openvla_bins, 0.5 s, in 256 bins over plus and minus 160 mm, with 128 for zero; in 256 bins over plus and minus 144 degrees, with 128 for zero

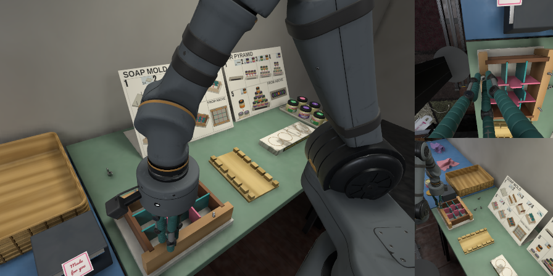R -79 210 486, -9 82 57, -97 -19 12, 15. Base. Camera 539, 8 -82 -57

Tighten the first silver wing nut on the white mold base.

128 128 129 125 158 149 1 128 128 128
